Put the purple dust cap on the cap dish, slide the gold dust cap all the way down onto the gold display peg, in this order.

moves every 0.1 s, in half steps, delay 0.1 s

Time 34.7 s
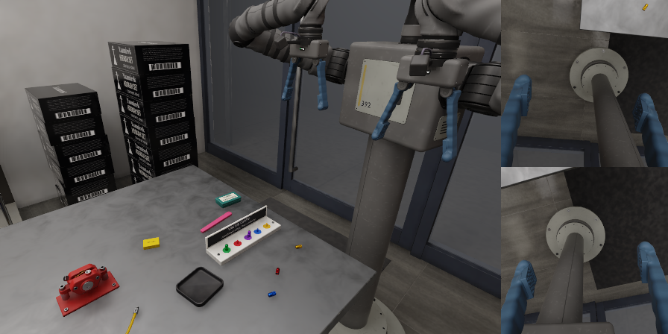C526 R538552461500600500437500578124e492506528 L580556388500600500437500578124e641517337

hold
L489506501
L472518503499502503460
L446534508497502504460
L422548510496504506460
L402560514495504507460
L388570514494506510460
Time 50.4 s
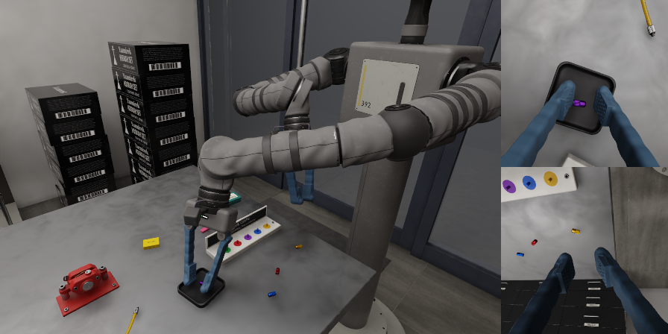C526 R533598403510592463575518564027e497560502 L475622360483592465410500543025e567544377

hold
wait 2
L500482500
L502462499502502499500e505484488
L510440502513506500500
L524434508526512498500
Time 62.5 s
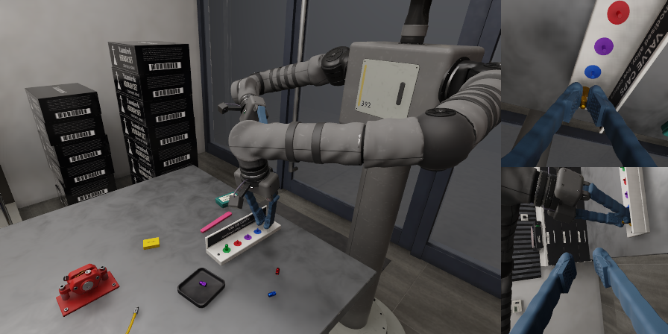C526 R510577440522541412464588531022e507559580 L511618407517596521422500562007e577542364

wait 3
L500502500
L500504500
L500506500
L500508500
hold
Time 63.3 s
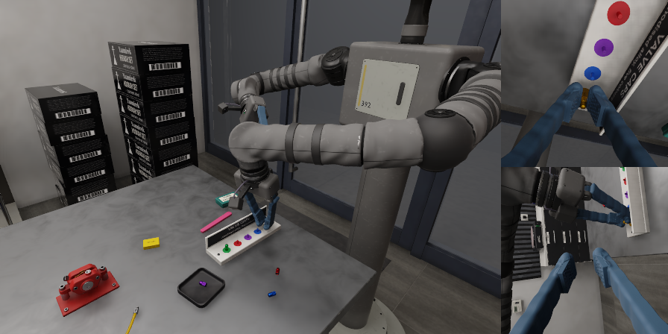C526 R510577440522541412464588531022e507559580 L511618407517596521422500562007e577543364

hold
hold
hold
L500502500494500505500
L499504498486500512500
L499506498478500518500
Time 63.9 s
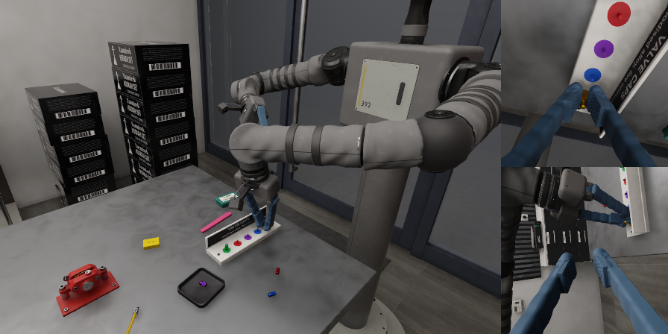C526 R510577440522541412464588531022e507559580 L511619407516597520422500562007e577543364

L499506498474500520500
L499506498481500516500
L499506498
L500506500498500501500
L500506500503500496500
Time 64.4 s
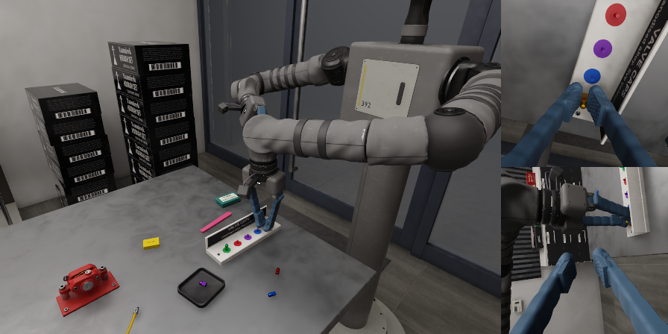C526 R510577440522541412464588531022e507559580 L511620407505600507422500562007e579541362

hold
hold
L500506500502500499500
hold
hold
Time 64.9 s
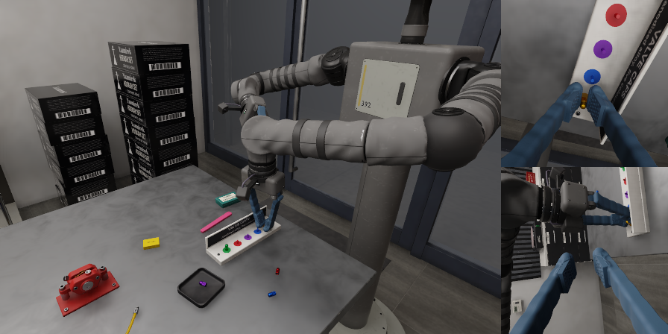C526 R510577440522541412464588531022e507559580 L511620407507599509422500562007e579542362

L500504500500500500508
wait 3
L501504502
hold
hold
L501496502
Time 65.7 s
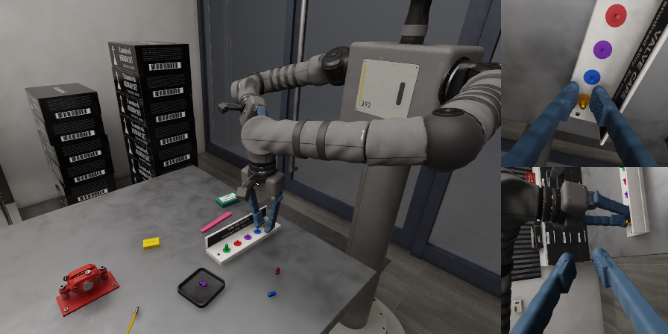C526 R510577440522541412464588531022e507559580 L511620407507599509422500562015e579542362

L501488502
L500474500
L502460499
L506436499
L519414497500500500525
L542402494e531448468
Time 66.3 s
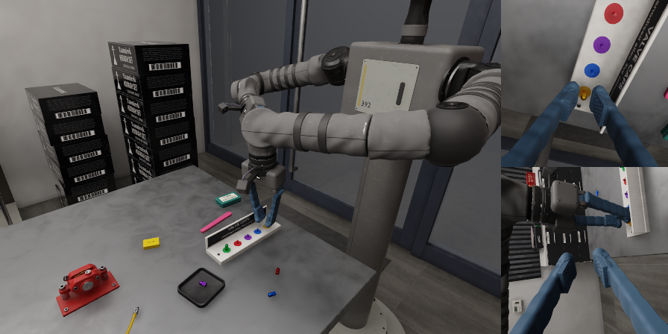C526 R510577440522541412464588531022e507559580 L511615407507599509422500562015e579538362

L565402491
L572418492
L564434494
L543460496
hold
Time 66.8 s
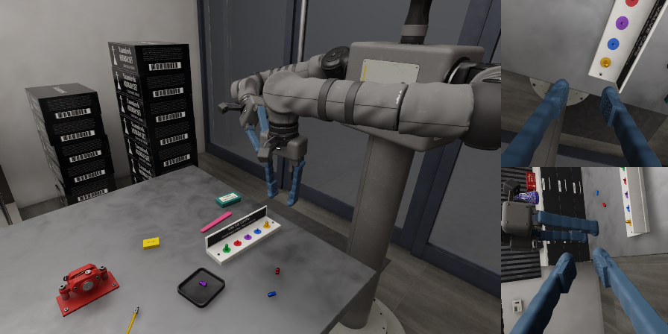C526 R510577440522541412464588531022e507559580 L522596406506599508422499562040e588528354

hold
hold
hold
hold
hold
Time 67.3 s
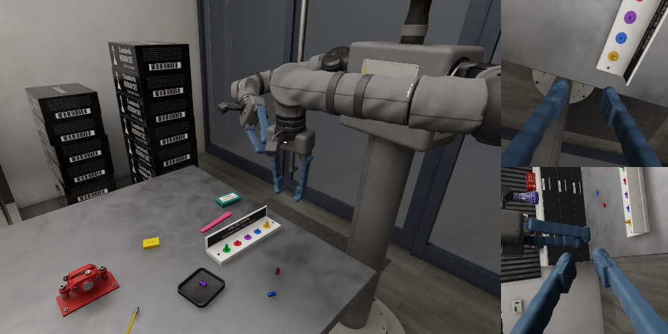C526 R510577440522541412464588531022e507559580 L525594405507599509422500562040e589527353

hold
hold
hold
hold
hold
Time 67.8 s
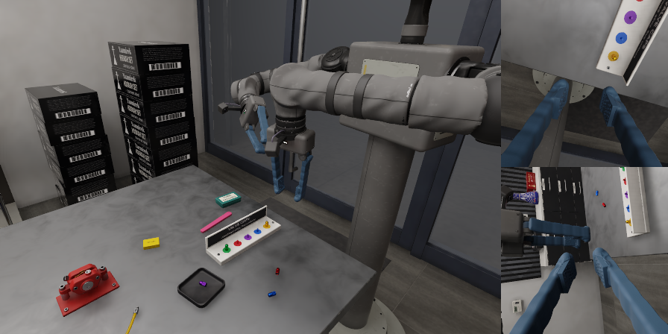C526 R510577440522541412464588531022e507559580 L525594405507599509422500562040e589527353

done
